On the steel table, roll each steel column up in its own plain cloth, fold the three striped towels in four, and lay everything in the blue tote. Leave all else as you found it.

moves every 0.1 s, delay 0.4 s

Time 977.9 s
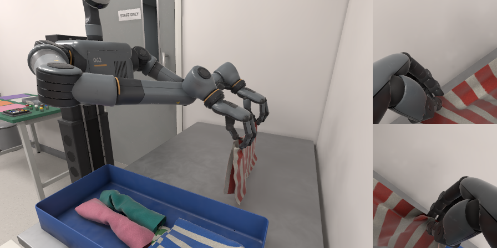C519 R544563391515598491587483454000t518543621i525560624m506559624r487555621e431517372 L570562440515598492413517547000t516456621i524444624m506444624r487449621e502546532

R485507508500500499500 L485507509499500499500
R485507508 L485507509
R484507508 L485507509
R484507508499501500500 L485507509
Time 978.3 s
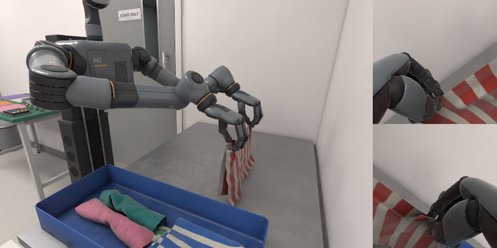C519 R538566394516598491587482454000t518543621i525560624m506559624r487555621e427518369 L565565443516598492414518547000t516456621i524444624m506444624r487449621e499550537

R484508508499500499500 L485507510500500499500
R484508509 L484508510
R483508509e491502496 L483508510
R482508508e492501497 L483508510500500500500e491504515
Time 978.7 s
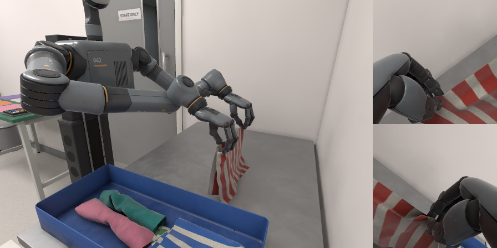C519 R532569398517598491586480454000t518543621i525560624m506559624r487555621e423521368 L558568447517598490414520547000t516456621i524444624m506444624r487449621e495553543

R482509509499500499500e491504497 L483509510499500499500e490504516
R482509509 L483509511e488505515
R481510510499500499500 L482510511500500499500e486506515
R481511510499501499500 L482511511500500498500e485505515
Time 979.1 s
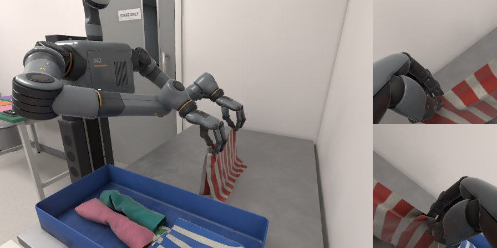C519 R524573402518598490586480454000t518543621i525560624m506559624r487555621e419523366 L551572451518598490414521547000t516456621i524444624m506444624r487449621e490556548

R481512509500501499500 L481512511e485505516
R480513509500500499500 L481512511499500499500e484504516
R480513510499500498500 L481512511499500499500
R480513510499500498500 L481513512499500498500
